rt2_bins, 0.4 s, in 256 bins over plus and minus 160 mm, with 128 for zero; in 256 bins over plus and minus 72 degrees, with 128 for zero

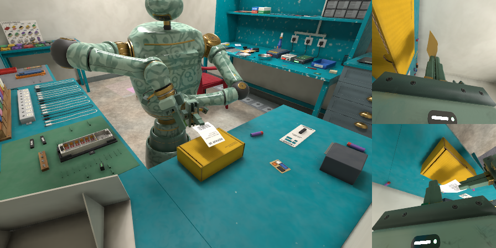R 539 -120 188, 31 31 -90, -88 46 -14, 0. L 499 -22 149, 100 -7 1, -1 0 100, 0. Base. Camera 1101 -357 578, -77 35 -53, 41 91 -1

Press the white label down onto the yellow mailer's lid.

0 167 154 125 122 122 180 255 127 120 104 128 128 135 255 128 128 128
